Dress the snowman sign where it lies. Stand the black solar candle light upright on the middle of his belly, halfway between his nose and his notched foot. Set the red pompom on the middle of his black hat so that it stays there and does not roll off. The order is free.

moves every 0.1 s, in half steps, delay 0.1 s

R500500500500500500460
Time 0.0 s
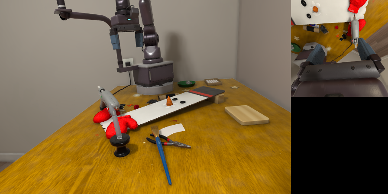C516 R482499426500600500419500441094e501421493

R499512503500500500460
R499532507500500500463
R499558512
R500578513
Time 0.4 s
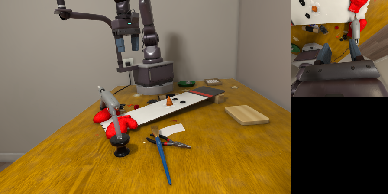C516 R482504427500600500419500441044e500421492

R499592516
R500596518
R499596521
R500596522
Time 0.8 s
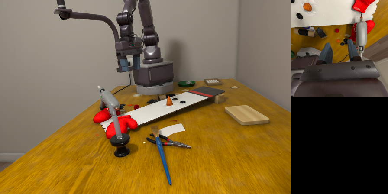C516 R482524431500600500419500441044e498425486

R499594525
R498590528
R498574528
R500556522
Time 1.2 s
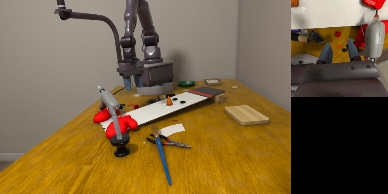C516 R482544436500600500419500441044e495432477

R501536515
R500522509
R500510504
R499504503
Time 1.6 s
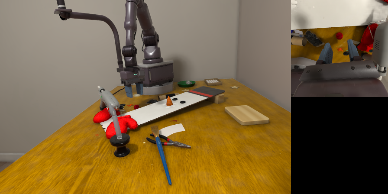C516 R482551439500600500419500441044e493436472

hold
hold
R502502499
R500520500
R500540500
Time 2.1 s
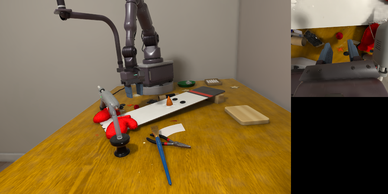C516 R482552439500600500419500441044e493436472

R500554500
R500558500
R500548500
R500532500
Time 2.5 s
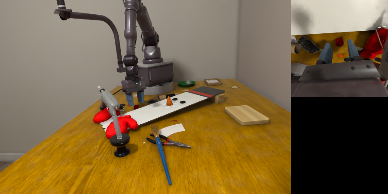C516 R481562439500600500419500441044e491444466

R500516500
hold
hold
R500500500500500500471
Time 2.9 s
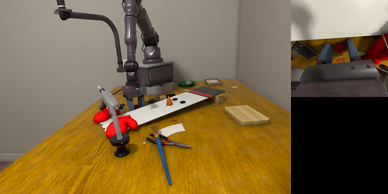C516 R482567439500600500419500441044e490447464

hold
hold
hold
R500496500
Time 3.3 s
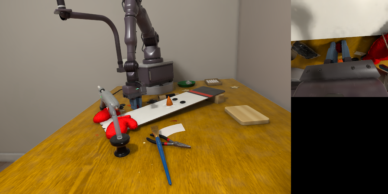C516 R482567439500600500419500441015e490447464

R500480500
R500460500
R507442501
R515436504
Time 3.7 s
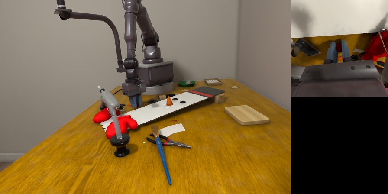C516 R481562439500600500419500441015e490444466

R517446503
R514464502
R509484500
R504496500
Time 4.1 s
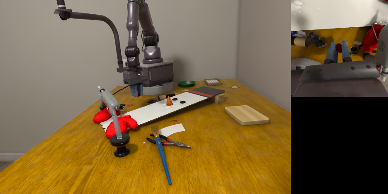C516 R485551440500600500419500441015e495435473

hold
R500500500
R503498501
R520494504
R543488506
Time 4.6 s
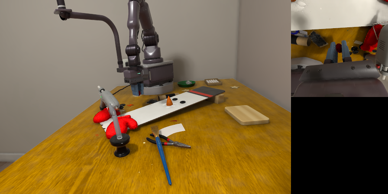C516 R485550440500600500419500441015e495435473

R567480510
R586476514
R596478516501500497500
R601484516
